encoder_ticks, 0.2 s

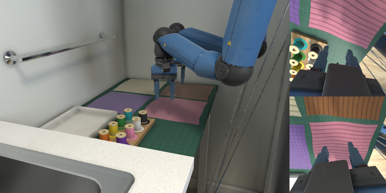R joints 6 -13 120 0 -107 78, 347 -242 108, 0 0 -100, -99 -11 0, 53. L joints -42 4 102 0 -108 -42, 357 -36 106, -2 2 -100, -100 -10 2, 48. Torso joints 751. Base. Camera 180 846 437, 26 -90 -35, -96 -27 -3
2112,1897,3416,2048,832,2936,53,1566,2098,3207,2047,822,1569,48,751,0,0,2048

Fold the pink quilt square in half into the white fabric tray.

2115,1883,3426,2048,837,3019,50,1530,2111,3193,2048,836,1526,51,751,0,0,2048
